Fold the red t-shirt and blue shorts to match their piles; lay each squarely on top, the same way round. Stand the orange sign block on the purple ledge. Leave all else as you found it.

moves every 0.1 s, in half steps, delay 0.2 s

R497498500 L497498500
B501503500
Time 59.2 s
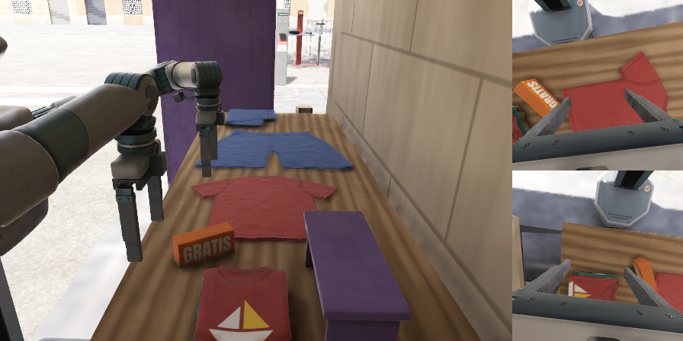C523 R449603406500600500504500600128e420551328 L467613518500600500504500600128e424558590

B504512500
B507524500
B511537500
B514547500
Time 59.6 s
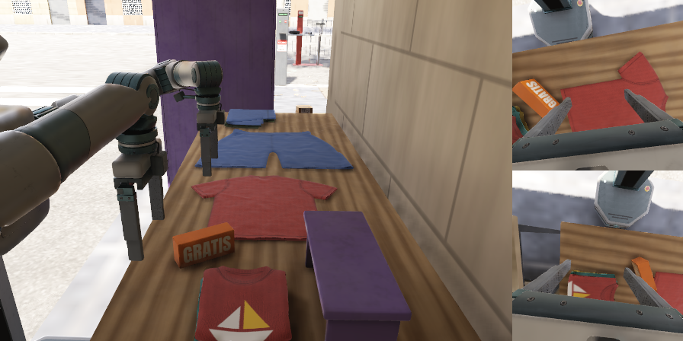C523 R450603408500600500504500600128e421551329 L467612520500600501504499600128e424558592

B517555501
B518560501
B519563500
B519564500
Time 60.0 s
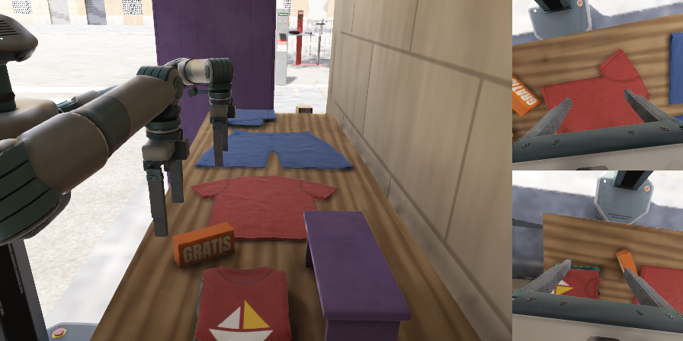C523 R459603432500600500504500600128e429551354 L476613544500600500504500600128e432558616

B519562500
B517558501
B515551501
B512542501
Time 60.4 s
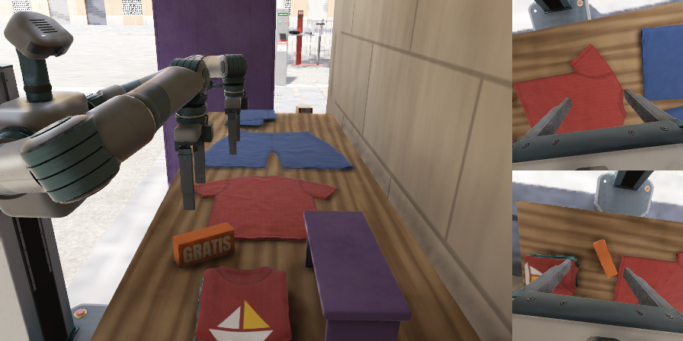C523 R468603458500600500504500600128e438551380 L485613570500600500504500600128e441558642

B510531500
B506519500
hold
hold
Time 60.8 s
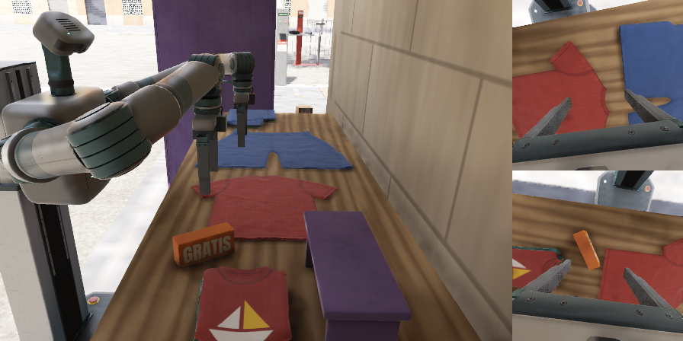C523 R472603472500600500504500600128e443551393 L489613585500600500504500600128e446558656

hold
hold
hold
hold
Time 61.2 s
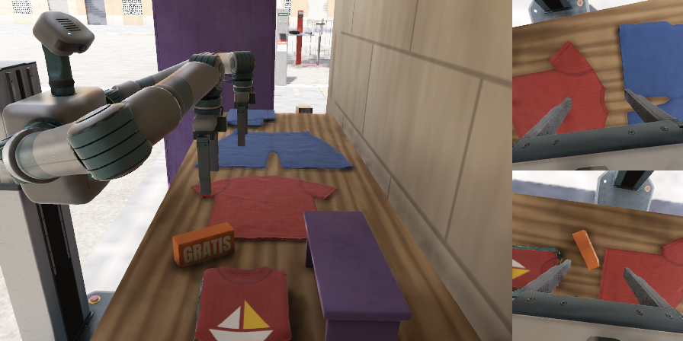C523 R472603471500600500504500600128e443551393 L489612583500600500504500600128e446558656

hold
hold
hold
R497496500 L497494500
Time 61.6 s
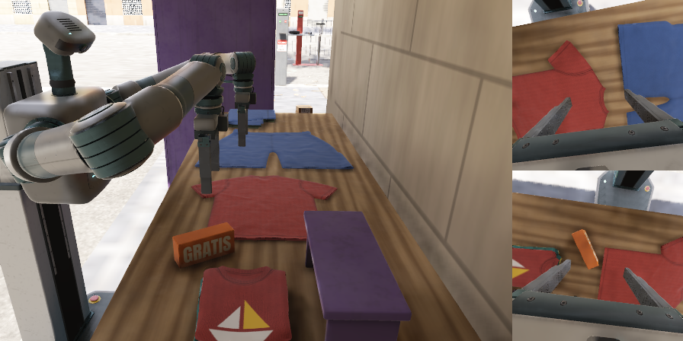C523 R472603472500600500504500600128e443551394 L489613584500600500504500600128e446558656

R498486501e503490500 L498486501e503490498
R498474501e503476500 L497474500e503476498
R497458500e503460500 L497458500e503460498
R497444500e501450502 L497444500e503448498
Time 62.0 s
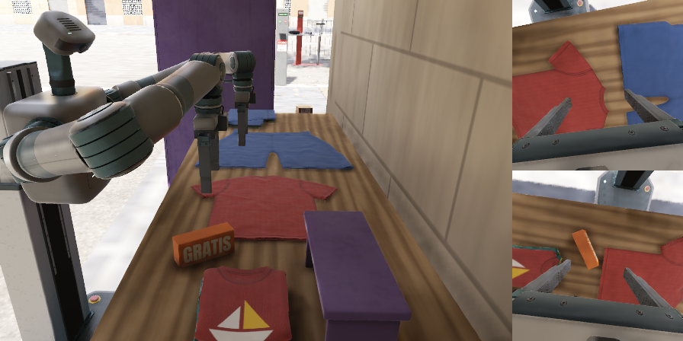C523 R472602472500600500504500600128e443550394 L489612584500600500504500600128e446558656

R497432500e501442502 L497432500e502440496
R499428498e502440503 L499428498e502438496
R499430498e502440503 L499430498e504438495
R499438498e501442502 L499438498e503442498
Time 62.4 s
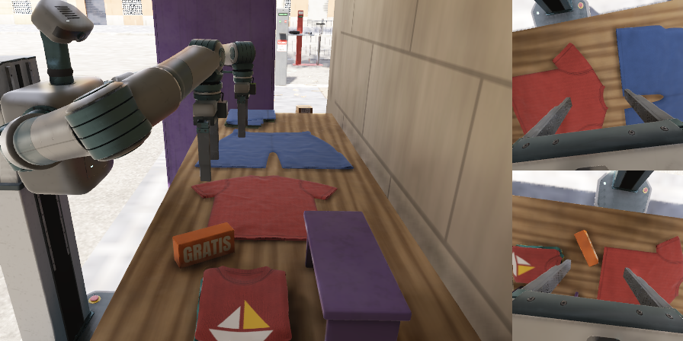C523 R472592472500600500504500600128e443540394 L489602584500600500504500600128e446548656

R497440500e501444502 L498440501e503444498
R497442500e502444503 L498442501e503446498
R497442500e504446502 L498442501e503446498
R497440500e504444502 L497440500e503444498
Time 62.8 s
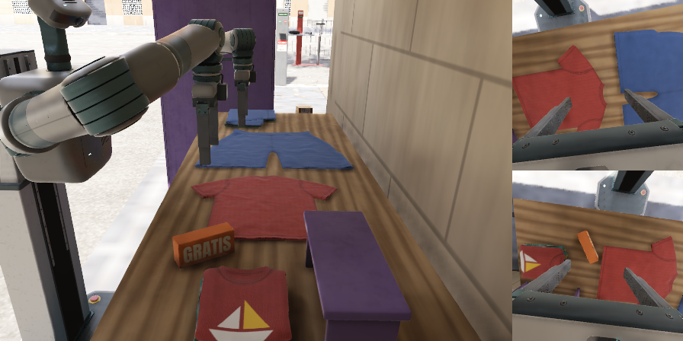C523 R472583472500600500504500600128e443531394 L489592584500600500504500600128e446539656

R497440500e504444502 L497440500e503442498
R497438500e501442502 L497438500e503440498
R497440500e501444502 L497440500e503442498
R497442500e501444502 L497440500e503444498
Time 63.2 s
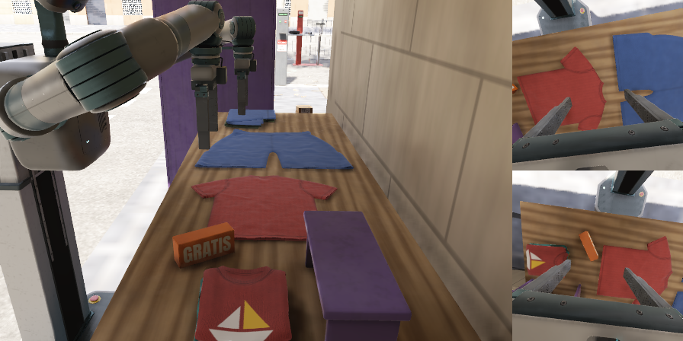C523 R472575472500600500504500600128e443524394 L489584584500600500504500600128e446532656

R497442500e504446502 L497442500e503446498
R498440501e504444502 L497440500e503444498
R497444500e504446502 L497444500e503444498
R497454500e503450500 L499454498e503448498
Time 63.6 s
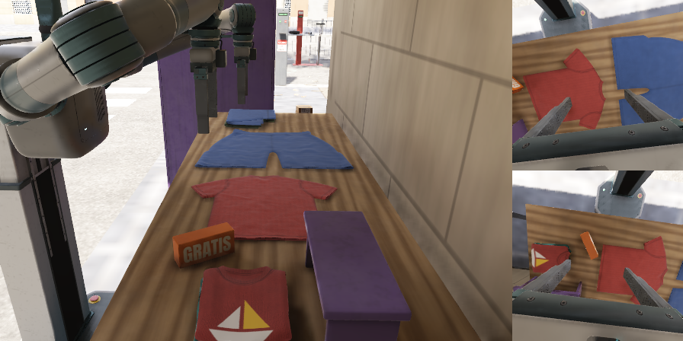C523 R472565472500600500504500600128e443515394 L489575584500600500504500600128e446523656

R497468500e503464500 L497468500e503464498
hold
hold
hold
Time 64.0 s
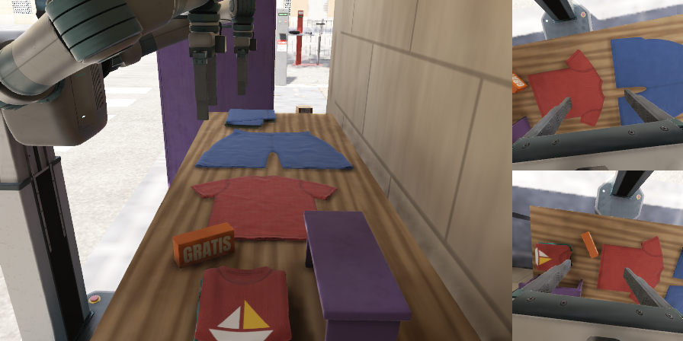C523 R472559472500600500504500600128e443506394 L489568584500600500504500600128e446514656

hold
hold
R497506502500504500497 L492504496500504500500
R496516505500508500491 L485516493500508500494
R497530510500516500500 L474530489500516500500
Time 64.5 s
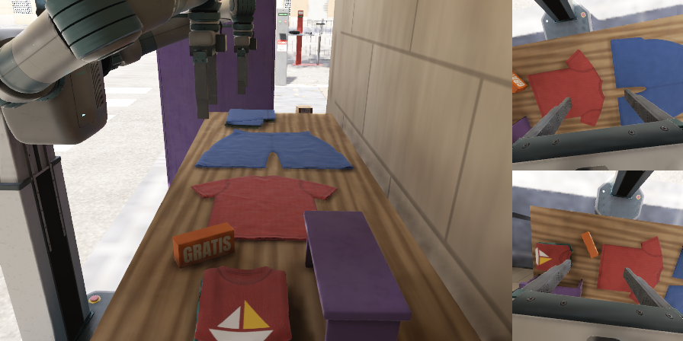C523 R472558472500600500504500600127e443506394 L489568584500600500504500600128e446513656

R498542514500522500492 L467544485500522500493
R497554520500528500500 L459556481500528500500
R497564522500532500490 L452568478500532500493
R496574525500538500500 L445576473500538500500
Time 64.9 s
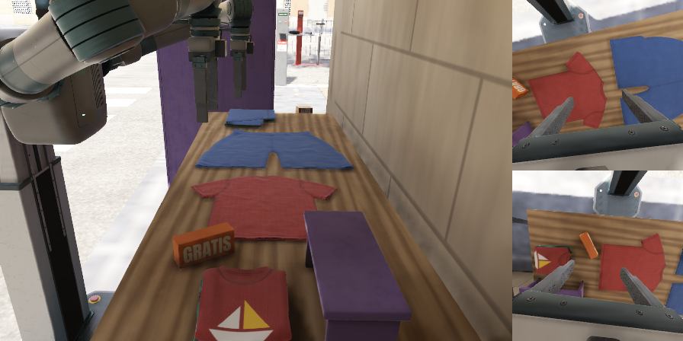C523 R472563474500600500512500599111e445508395 L486573583500600500512500599116e446517657

R496584525500542500489e523530515 L440584472500542500492
R496588525502544499500 L440586472500546500500
R495590524502546499490 L441588471500546500493e514540495
R495588524502546499500 L443586473498546501500
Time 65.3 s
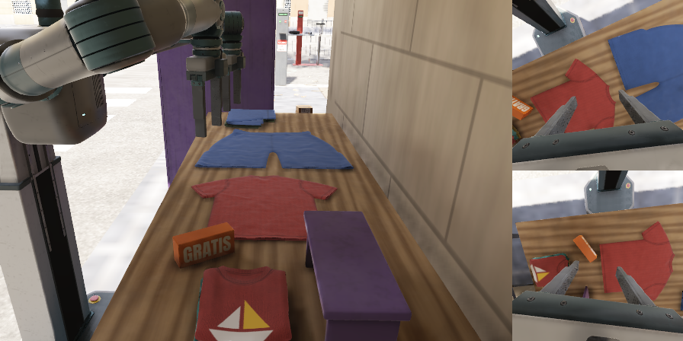C523 R472573477499600500530501596090e447511396 L479583579500600500529500596101e447521657

R497586522500546500490 L445584473498546501493
R495586521500546500500 L448582474498546501500
R497586520500546500490 L451580474500546500493
R497586517500546500500 L453578477500546500500
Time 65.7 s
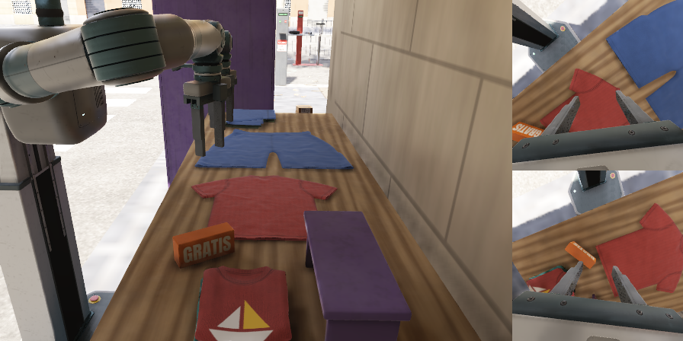C523 R472588481500600500552500585070e451517399 L470597575500600501552500585087e449528657

R496586515502546499490e518544514 L453576477500546500493
R495586514500546497500 L456574478497546500500
R497584512500546497490 L460572480500546500493
R496582511500546500500 L461570481500546500500
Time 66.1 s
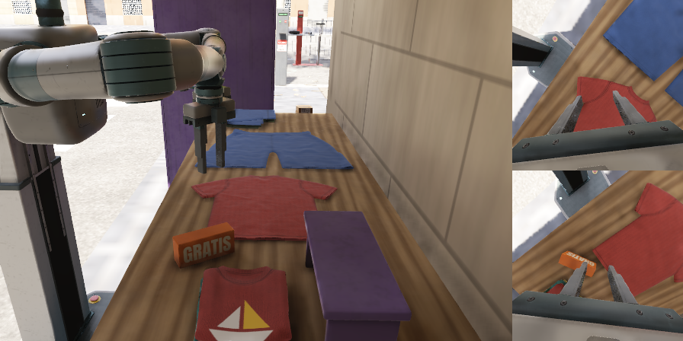C523 R472602484499600500572501569050e454525401 L463610571500600501572500570073e451535654

R497582510500546500500 L466566480500546500492e516542481
R498582507500546500500 L467566482500546500500e514540482
R496580505502546499500 L470564483499546498493e513536481
R497580502502546499500 L471562484500546500500
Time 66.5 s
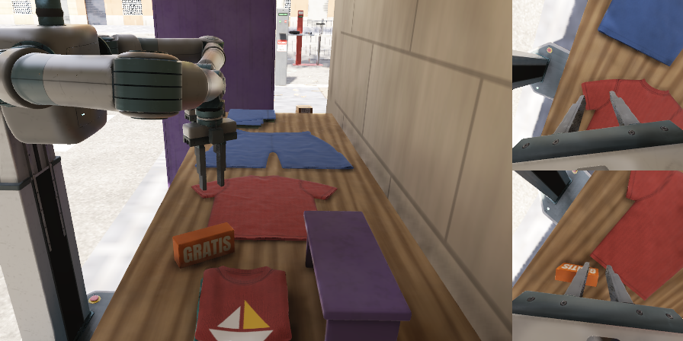C523 R471615486500600500587501549040e457532404 L457622568500600501587500549058e454542651

R497578502502544499500 L474558485500546500495
R497574502500542500500 L479552485500544500500
R497568500500540500500 L482548489500540500496
R497558500499536498500 L486542491499536498500
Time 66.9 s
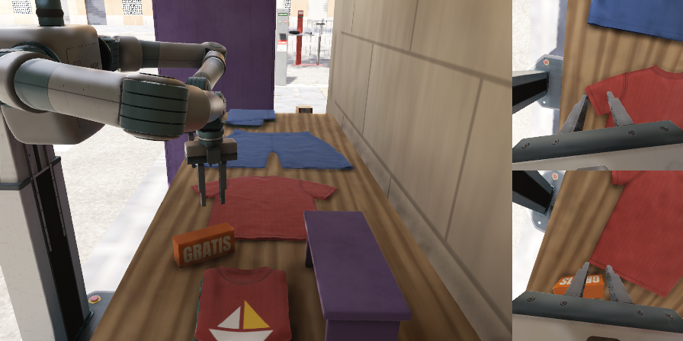C523 R471630486500600500597500523040e458543405 L453633565500600501597500523046e457550647

R499548498499530498500 L487534492500530500500
R497538500499524498500e501524504 L491526494499524498500
R499528498502518499500 L494518495500518500500
L496512498
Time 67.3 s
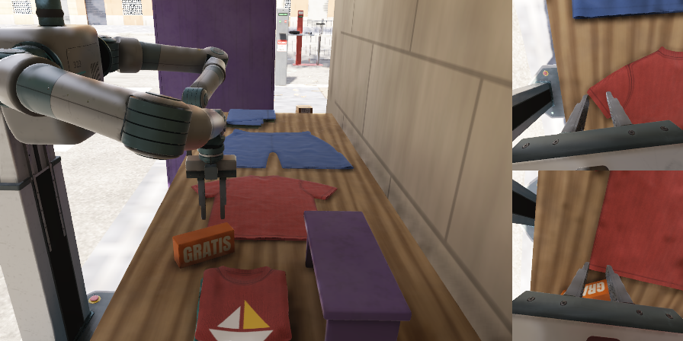C523 R471639486500600500600500504040e458550406 L451640564500600500600500504042e458553645

L496506498500506500497
hold
hold
hold
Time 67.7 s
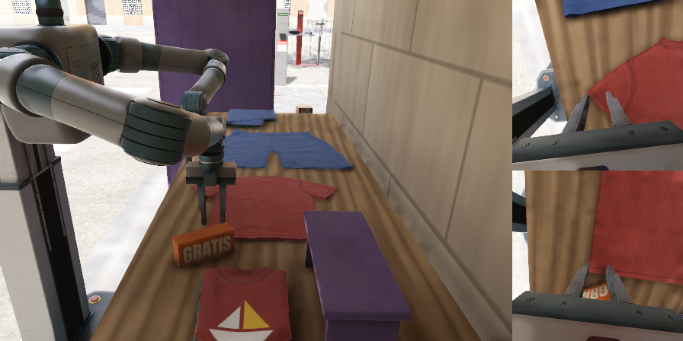C523 R471642486500600500600500498040e457551406 L450642563500600500600500498039e458554645

hold
hold
hold
R497498500
L497496500
R496496501
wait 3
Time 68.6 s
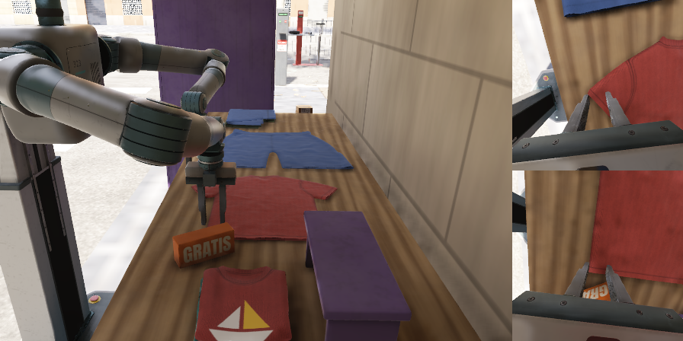C523 R471642486500600500600500498040e457551405 L450642563500600500600500497039e458554645

hold
R497506500 L498504501
R498512501 L497512502
R498522501 L496520505
R498526501498500501500 L496526505
R498528501 L498528504500498500500
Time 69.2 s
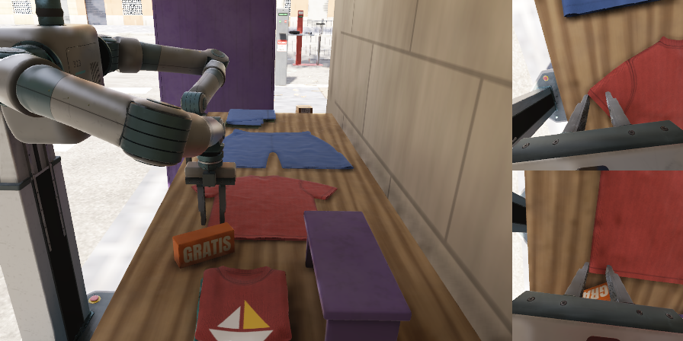C523 R471643486500600500600500498040e457552406 L450643563500600500600500497039e457555645

R498528501 L498528504
R498524501 L498526504
R497522500 L497522502
R497518500 L496516501
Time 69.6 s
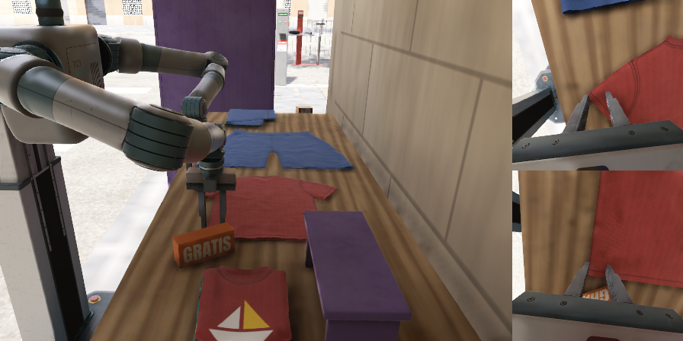C523 R471647486499600500600501498040e458554407 L450647564500600500600500498039e457557645

R497514500 L497512500
hold
hold
hold
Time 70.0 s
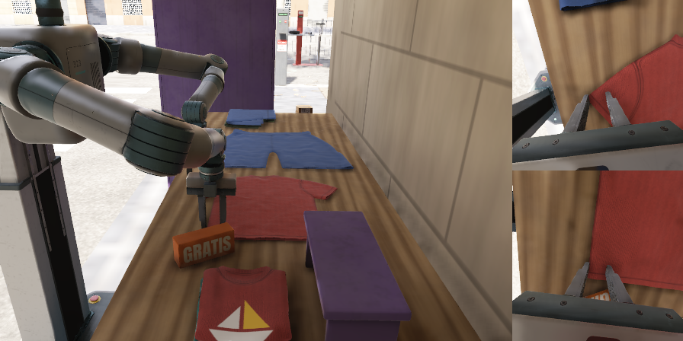C523 R471650487499600500600501498040e458556407 L450650564500600500600500498039e456560645

R499502498 L500502500498500501500
R499504498 L500504500
hold
hold
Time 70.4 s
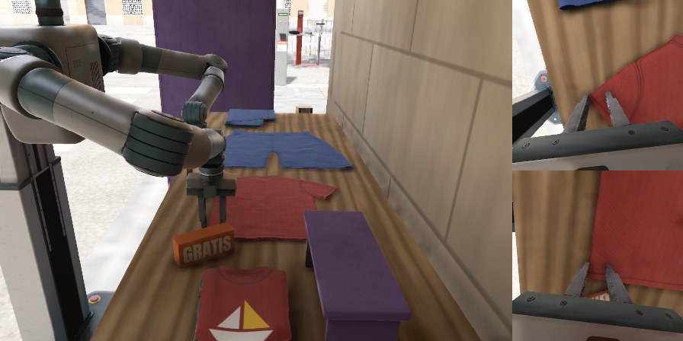C523 R471650487500600500600500498040e458556407 L450650564500600500600500498039e456560645

hold
R500504500500500500493 L500504500500500500494
R502504499500500500490 L503504500500500500490
R503504500 L504504499
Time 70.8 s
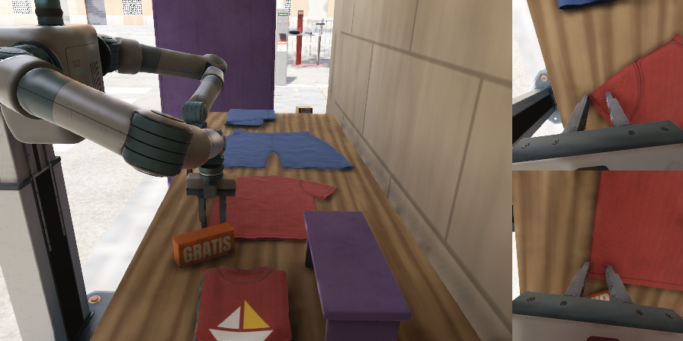C523 R471651487500600500600500498038e458556407 L450650564500600499600500498039e456560646

R504504499498500501493 L507504500500500500490
R506504498 L507502500
R504504499498500501496 L507502500500500500490
R506504498 L507502500
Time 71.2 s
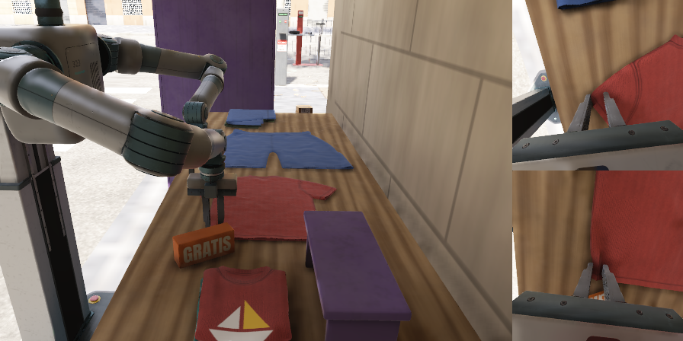C523 R472651487500600499600500498023e458556408 L451650564500600499600500498029e456559646

R506504498500500500495 L506502501502500499494
R506504498 L507502500
R506504498500500500496 L506502501502500499496
R506504498 L507502500
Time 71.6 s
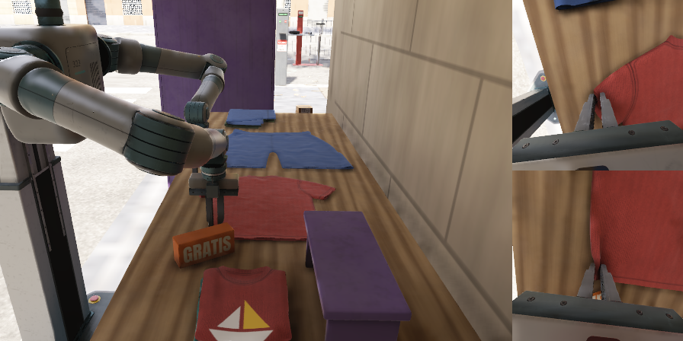C523 R473651487500600499600500498014e458556408 L452650564500600500600500498013e456559646

R506504498500500500497 L506502501500500500497
R506504498 L507502500
R506502498 L506502501
R506502498 L507502500
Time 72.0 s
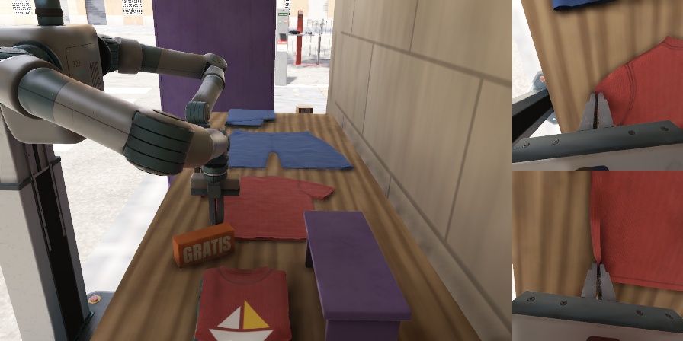C523 R474651487500600499600500498005e458556408 L453650564500600500600500498005e456559645

R506502498
L504502499
hold
R500504500500500500500
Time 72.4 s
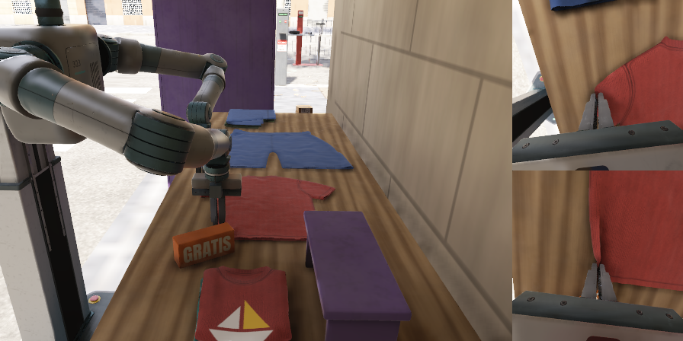C523 R475650486500600500600500498005e458556408 L454650564500600500600500498005e456559645

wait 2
R500498500 L500492500
R500494500 L501482502
R502490499 L503468500
R502486499 L506456501
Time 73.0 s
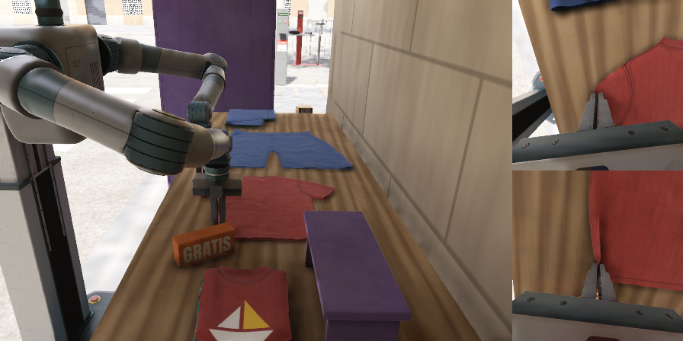C523 R475650486500600500600500498005e458556408 L454650564500600500600500498005e456558645

R502484499500500503500 L513444501501500504500
R504482499500500507500 L522436499500500507500e508448501
R507480500499500513500 L533432498499500513500
R510480500500500517500e510482510 L543432498500500517500
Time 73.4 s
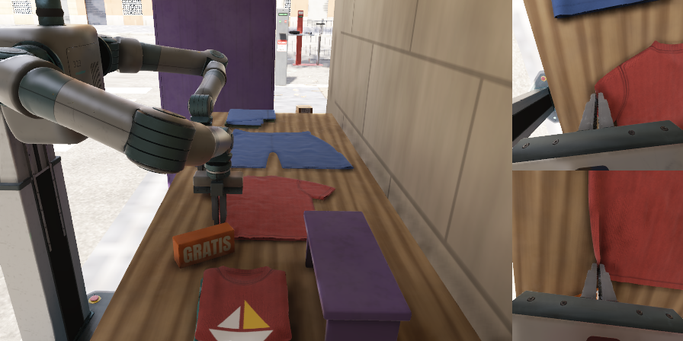C523 R476648486499600499600501498005e458555408 L456642564498600500600502498005e457553646

R513480501501500519500 L553434498501500519500
R517482500501500519500 L560438498501500519500
R517484500501500519500 L569446496501500519500
R519486499501500519500 L575454497501500519500
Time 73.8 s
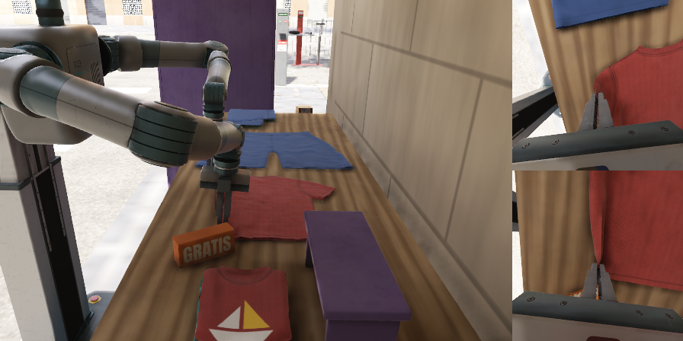C523 R478645486489599500599511498005e460552410 L464632564489599500599511498005e458545646

R520488497500500520500 L582462497501500519500
R522490499500500520500 L585470497500500520500
R522492499499500518500 L589480496499500518500
R523494501500500517500 L590490498500500517500e531504447
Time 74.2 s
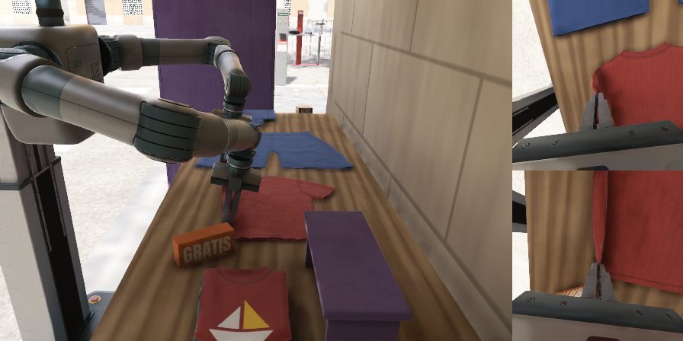C523 R481644486480598500598520498005e461552412 L475626564480598501598520498005e461542643

R523496498500500517500 L590498498500500517500e535510437
R523498501501500519500 L589508496500500517500e536514431
R523500498501500519500 L588516498501500519500e536522424
R522502499501500519500 L585526497500500517500e537530416
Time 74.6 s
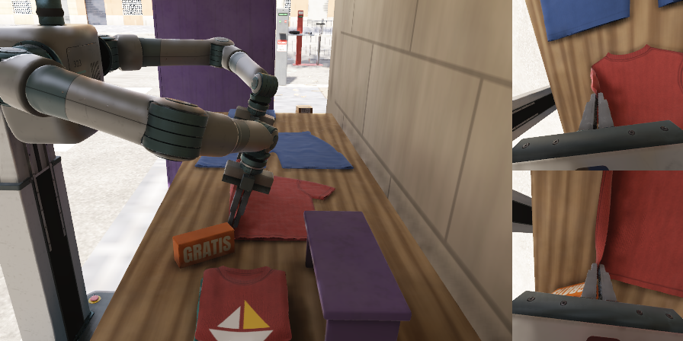C523 R485643486468595500595532498005e463553417 L491625564468595500595532498005e466542633

R519504499500500517500 L578532497500500517500
R517506500500500517500 L570540498502500516500
R514508499499500518500 L563548498502500516500
R514510499500500520500 L556554498503500518500
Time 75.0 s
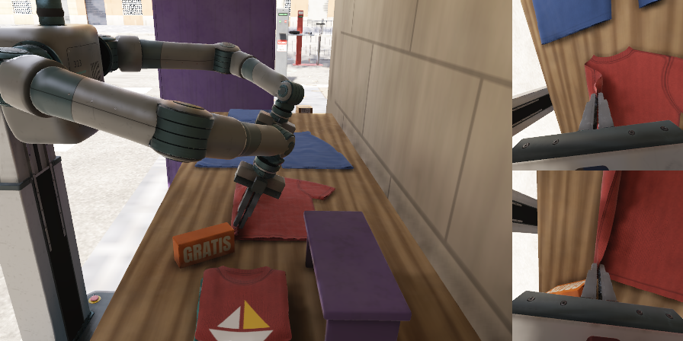C523 R488644486460592500592540498005e465555421 L503629564459591500591541498005e471545624

R512510499501500519500 L546560498503500518500
R507512500500500517500 L536562498502500516500
R504510499501500514500 L524558499501500514500
R500508500501500514500 L513552501501500512500
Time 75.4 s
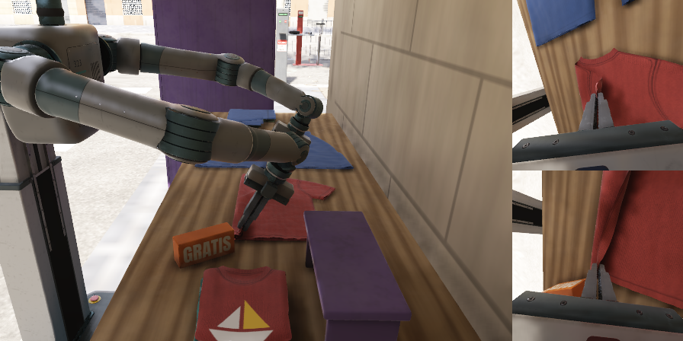C523 R491646486449586501586551498005e467559429 L513638563449586500586551498005e476556603

R500506500500500510500 L506540501502500509500
R500504500499500508500 L498530501502502506500
L496518501
R498502501500500503500
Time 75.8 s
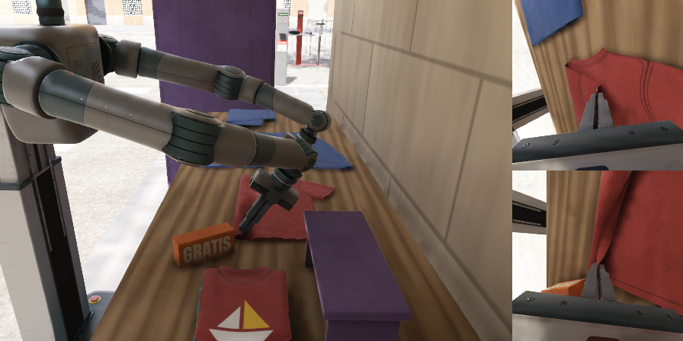C523 R492647486444583501583556498005e468562434 L515646563443582500582557498005e476564589

R497500500
hold
hold
R497498500
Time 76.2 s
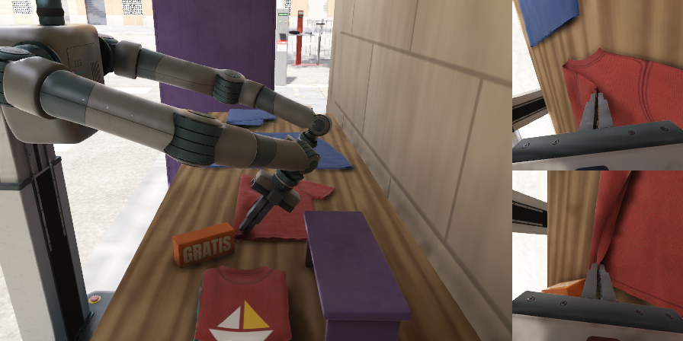C523 R492648486442582501582558498005e468562435 L515647563443582501582557498005e476565586

hold
hold
L491496502
L490496503
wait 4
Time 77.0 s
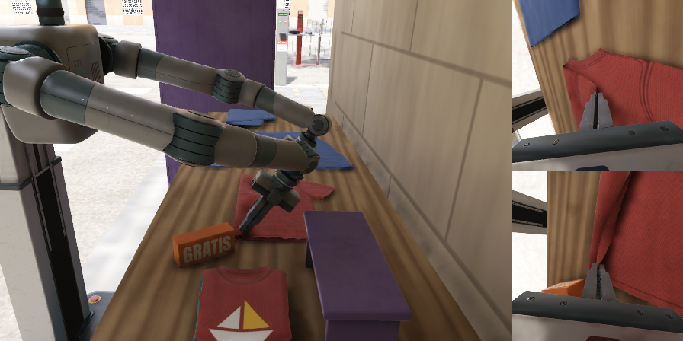C523 R492648486443582501582557498005e468562435 L515647563443582501582557498005e476565588

R502498499 L502498499
R507498500 L507498500
R510498500 L510498500
R512498499500500500508 L507496500500500500509e489524391
